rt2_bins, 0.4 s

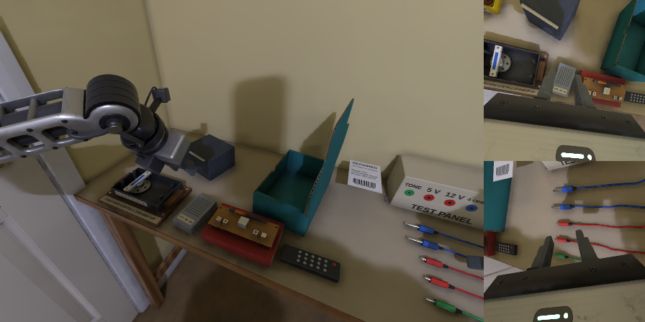R 479 -246 84, 43 41 -80, 34 -90 -28, 42. L 407 320 151, 51 1 -86, 4 -100 0, 33. Base. Head 26 36. Camera 119 39 446, 73 36 -59, 44 -90 0

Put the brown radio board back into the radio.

0 128 128 128 128 128 128 158 131 59 110 128 134 128 179 128 128 128 128 128
